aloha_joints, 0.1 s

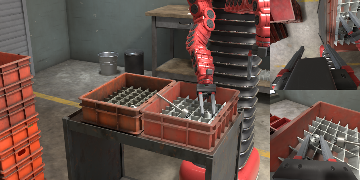R joints -68 9 28 11 -143 10 12, 749 125 872, 77 36 -53, 42 -91 0, 35. L joints -37 33 33 2 -10 -35 -32, 646 301 1017, 0 0 -100, 0 -100 0, 80. Torso joints 719. Camera 2068 532 1493, -81 -46 -36, -49 87 -2
[-0.642, 0.583, 0.580, 0.043, -0.168, -0.603, -0.553, 1.00, -1.181, 0.164, 0.489, 0.193, -2.504, 0.179, 0.216, 0.44, 0.719]

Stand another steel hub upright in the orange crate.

[-0.646, 0.583, 0.582, 0.043, -0.168, -0.603, -0.554, 1.00, -1.184, 0.158, 0.507, 0.206, -2.497, 0.195, 0.249, 0.25, 0.719]
